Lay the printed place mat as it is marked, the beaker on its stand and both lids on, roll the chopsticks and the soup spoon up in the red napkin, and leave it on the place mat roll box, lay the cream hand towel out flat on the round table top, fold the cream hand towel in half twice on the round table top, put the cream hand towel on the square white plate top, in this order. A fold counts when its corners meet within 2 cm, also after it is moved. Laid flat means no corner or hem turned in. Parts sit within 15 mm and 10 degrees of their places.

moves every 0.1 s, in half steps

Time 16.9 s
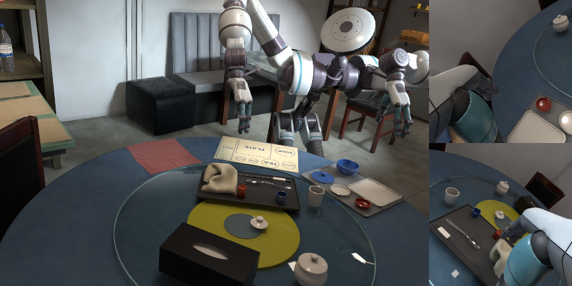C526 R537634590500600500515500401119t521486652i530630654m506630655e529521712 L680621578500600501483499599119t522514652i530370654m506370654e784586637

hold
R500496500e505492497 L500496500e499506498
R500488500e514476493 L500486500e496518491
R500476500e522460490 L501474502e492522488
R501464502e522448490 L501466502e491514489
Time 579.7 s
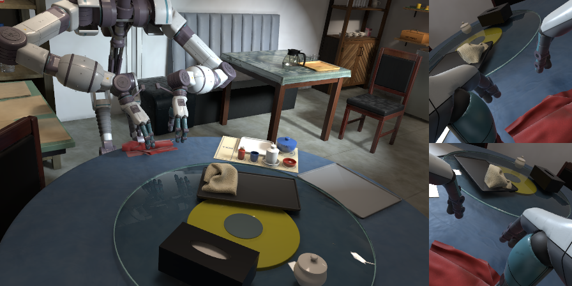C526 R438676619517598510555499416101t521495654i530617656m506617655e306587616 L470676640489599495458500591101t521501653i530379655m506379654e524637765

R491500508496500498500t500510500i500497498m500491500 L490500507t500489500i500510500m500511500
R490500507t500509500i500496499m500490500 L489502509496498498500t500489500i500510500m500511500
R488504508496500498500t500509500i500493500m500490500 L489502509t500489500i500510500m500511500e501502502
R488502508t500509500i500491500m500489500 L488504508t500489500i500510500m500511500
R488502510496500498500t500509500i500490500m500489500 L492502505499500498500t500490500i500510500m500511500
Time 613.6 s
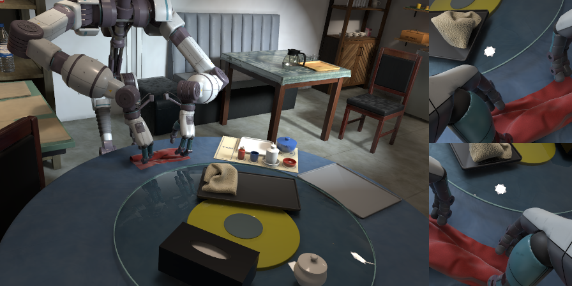C526 R441680594493591541550539423041t522526654i530584655m506592655e325578610 L474681617465591523450461577049t521476653i530412654m506401654e513637735

R506498494t500504500i500493500m500495500 L505496492t500497500i500504500m500505500
R507500496t500505500i500493500m500495500 L503498493i500505500m500505500
R507498496t500505500i500493500m500495500 L503498493t500497500i500505500m500505500
R506498494t500505500i500493500m500495500 L502498492t500497500i500505500m500505500
R506498494t500505500i500493500m500495500 L502498492t500497500i500505500m500505500
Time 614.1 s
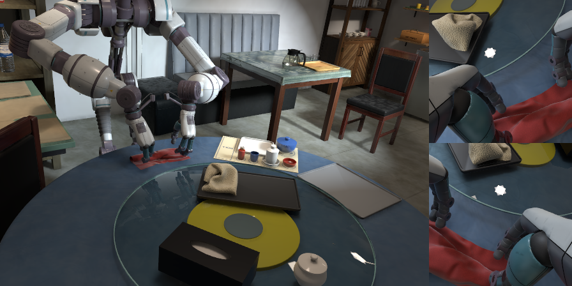C526 R442679593493591542550539423025t522533654i530573655m506584655e326578610 L475680615465591523450461577037t522472653i530419655m506409654e513636733

R506498494t500505500m500495500 L502498492t500497500i500505500m500505500
R506498494t499506500i500497499m500495500 L503498493t500497500i500505500m500505500
R506498494t499506500m500495500e511494498 L503498493t500496500i500505500m500505500
R506498494t500506500m500495500 L503498493t500496500i500505500m500505500
R506498494t500506500m500495500 L503498493t500496500i500505500m500505500
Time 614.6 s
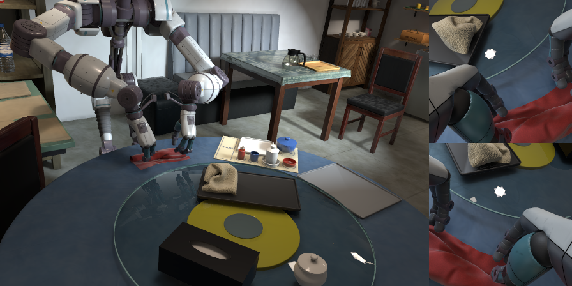C526 R444678591493591541550539423010t521542654i530569654m506576655e328577610 L475679613465591523450461577024t522467653i530427655m506417654e512635731

R504500495t500506500m500495500 L503498493t500496500i500504500m500505500
R503500498m500495500 L504498495t500496500i500503500m500505500
R503500498t500503499i500499500m500499500 L502500496t499496500m500505500
Rt500500499i500500501m500497500 Lt499496500m500505500
Lt500496500m500505500
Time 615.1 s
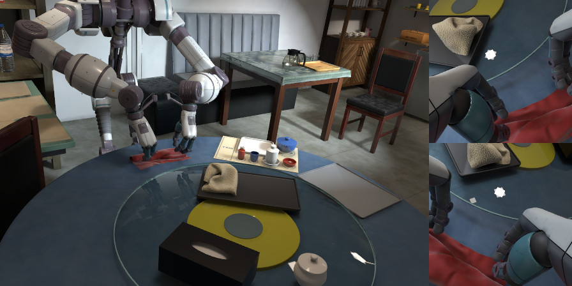C526 R445678590493591542550539423002t522547653i530569655m506571655e329577610 L476679612465591523450461577012t521461653i530431655m506425654e512635730

Rt500499500 Lt500495500m500505500
Ri500500499 Lt500495500m500504500
Lt500495500m500503500
Lt500499500i500501500m500501500
L500502500499500498500t500499500i500502500m500501500
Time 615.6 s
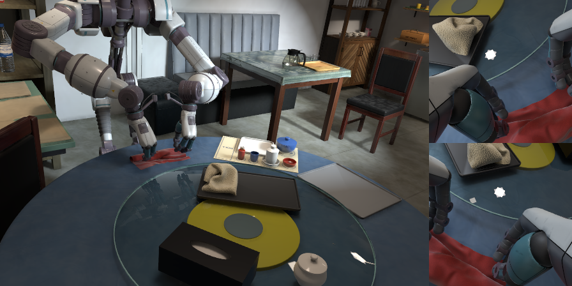C526 R445678590493591541550539423002t521546653i530569654m506569655e329577610 L476679612465591523450461577004t522455653i530431655m506430654e512635730

L500504500498500497500t500497500i500505500m500504500
L499508498494500494500t500495500m500505500
L499512498492502491500t500495500
L497516499493502490500t500499500m500501500
L497516499492502488500t500493498i500506498m500502499
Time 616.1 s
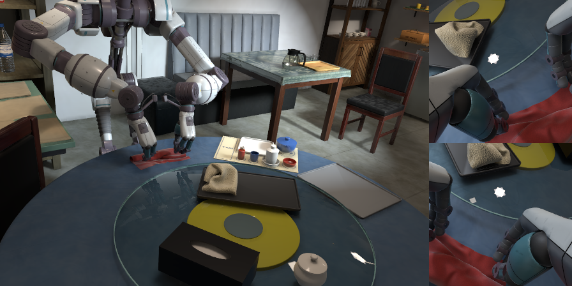C526 R445678591493591541550539423002t521546653i530569654m506569655e329577610 L476682612471594519448468580000t522451653i530435655m506435655e512636732

L496516498491500489500t501487495i500510496m500505498
L499516498491500489500t501486495
L499514498492502491500t501495498i500504498m500501499
L499514498495502492500t501499500i499502499m500498501
L498514501497500495500t501500500
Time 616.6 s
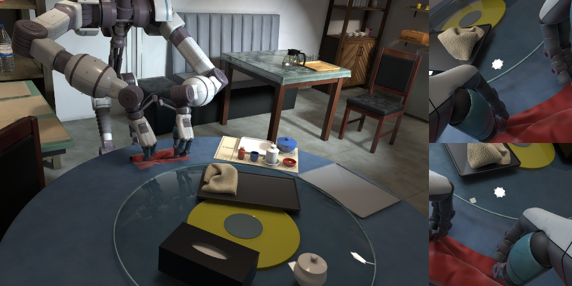C526 R445678591493591541550539423002t521546653i530569654m506569655e329577610 L476686611479597513447478582000t521450653i530435655m506437654e512638734

L497514502t500499499i500502499
L497514502499500498500
L497514502
L498514504
L499512503
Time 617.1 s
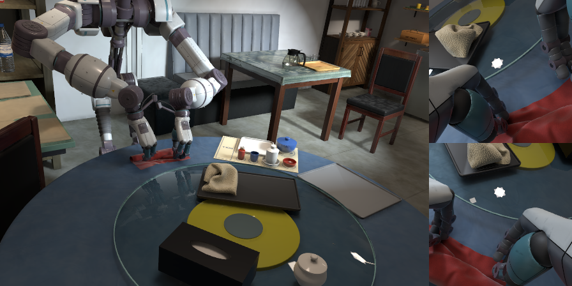C526 R445678590493591541550539423002t521546653i530569654m506569655e329577610 L475689612480597512447479582000t521450652i530435654m506436654e511640735

L499510503
L500508500t501492498i499508498m500502499
L500508500t502486496i499512496m501504498
L500506500t502484495i499513496m501504498
hold
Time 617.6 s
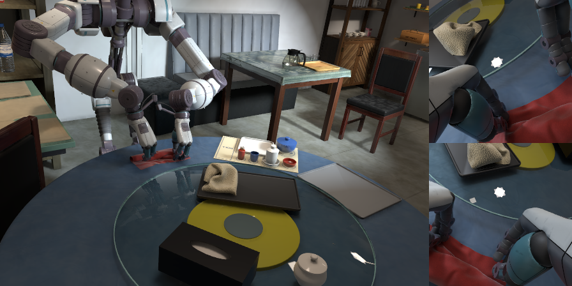C526 R445678591493591541550539423002t521546653i530569654m506569655e329577610 L475691612480597512447479582000t520449652i530437655m506438653e510640736

Li499512495
Li499512495m500503498
hold
L498502501
hold
L498502504496500498500t503490497i499507497m500500499
L494502506492500495500t502497499i499501499m500497501
